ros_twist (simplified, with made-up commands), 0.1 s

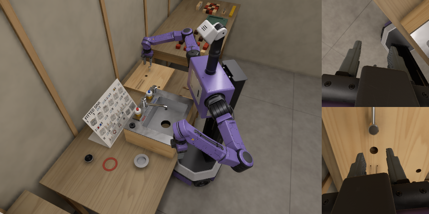R 348 -614 147, 0 0 -100, -91 41 0, 40. L 339 399 327, 0 0 -100, 0 -100 0, 51. Base. Camera 540 917 1323, -13 -64 -76, -98 20 0

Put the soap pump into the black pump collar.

right_twist: {linear: {x: -0.009, y: -0.020, z: -0.104}, angular: {x: 0.00, y: 0.00, z: 0.00}}
right_gripper: {position: 0.040}
left_twist: {linear: {x: 0.000, y: 0.000, z: 0.000}, angular: {x: 0.00, y: 0.00, z: 0.00}}
left_gripper: {position: 0.051}
cmd_vel: {linear: {x: 0.000, y: 0.000}, angular: {z: 0.00}}
